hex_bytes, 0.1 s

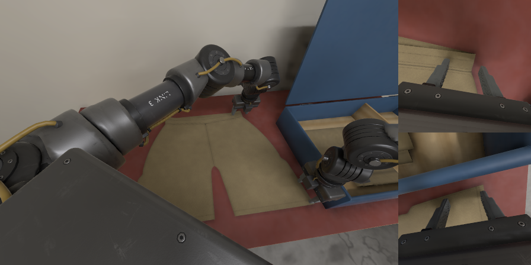R 377 549 174, 11 99 2, 13 0 -99, 61. L 205 549 560, -4 96 27, 99 0 13, 59. Base. Head 28 52. Camera 576, 0 79 62, 100 0 0

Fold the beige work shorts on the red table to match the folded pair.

8007FD80D8008008007207FD7FC80F80080080076A800800800800800
